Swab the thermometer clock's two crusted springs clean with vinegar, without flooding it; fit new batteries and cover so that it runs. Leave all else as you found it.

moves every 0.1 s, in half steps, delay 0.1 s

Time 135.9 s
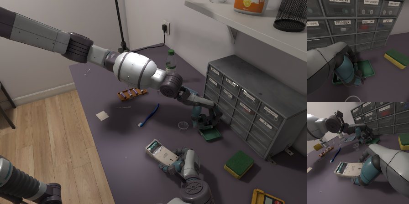C541 R508673366442562553567500574037t523519653i522596655m509556578e435628247 L553673406521584450407502464021t524471633i525413635m509446593e411602461

Lm500501496
Lt500499500m500500496
Lt500499500i500501500m500500496
hold
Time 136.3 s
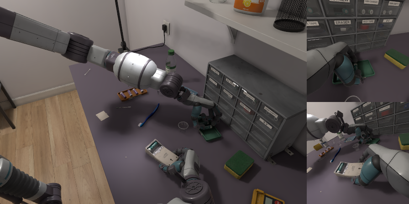C541 R508673366442562553567500574037t523519653i522596655m509556578e435628247 L553673406521584450407502464017t524469632i526416634m509446588e411602461

Lm500499498
Lt500499500
Rt501534492
Lt500500501
Li500499501m500500501
Lm500500502
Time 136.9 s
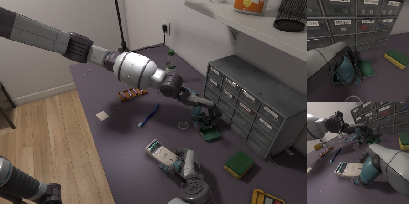C541 R508673366442562553567499574037t523519653i523596655m509556578e435628247 L553673406521584450407502464016t525467633i526416635m509445585e411602461

L500504500t500502501i500498501m500500507
L500502500t499505500i499496500m500500507
L500498500t499509501i499493500
L497496501500506500500t499512502i499492501
L494496501500518500500t499507501i499495501
